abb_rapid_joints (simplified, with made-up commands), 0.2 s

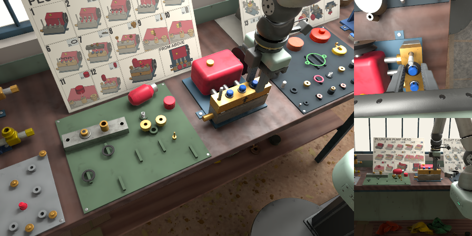R joints 39 20 -35 129 19 36 -87, 174 -355 91, 0 0 -100, 0 100 0, 30. Torso joints 531. Camera 587 5 621, -28 -53 -80, -89 45 1
MoveAbsJ [38.6,19.6,-34.6,129.0,18.9,36.1,-87.0], v10, fine, tool0;
g_MoveTo 30.1;
Set_torso [531.4];

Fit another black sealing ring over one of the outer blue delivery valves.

g_MoveTo 45.1;
